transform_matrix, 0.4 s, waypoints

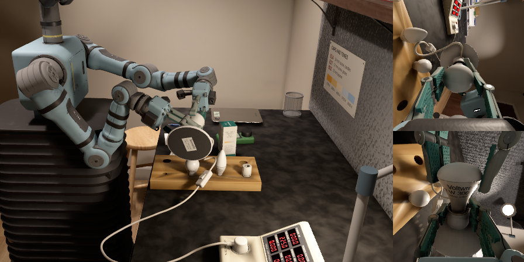R 479 -256 177, 85 -28 -45, 37 -29 88, 45. L 492 -189 196, -18 -93 -32, -9 -31 95, 60. Camera 495 -1289 646, 0 91 -40, 100 1 2
right matrix: 0.381 0.373 0.846 0.479 0.913 -0.294 -0.282 -0.256 0.143 0.880 -0.453 0.177; gripper: 0.045
left matrix: 0.980 -0.086 -0.177 0.492 -0.195 -0.308 -0.931 -0.189 0.026 0.947 -0.319 0.196; gripper: 0.060

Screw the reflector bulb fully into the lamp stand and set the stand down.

right matrix: 0.377 0.368 0.850 0.477 0.915 -0.290 -0.281 -0.255 0.143 0.884 -0.446 0.178; gripper: 0.030
left matrix: 0.549 -0.818 -0.174 0.492 -0.349 -0.035 -0.936 -0.189 0.759 0.575 -0.305 0.198; gripper: 0.056
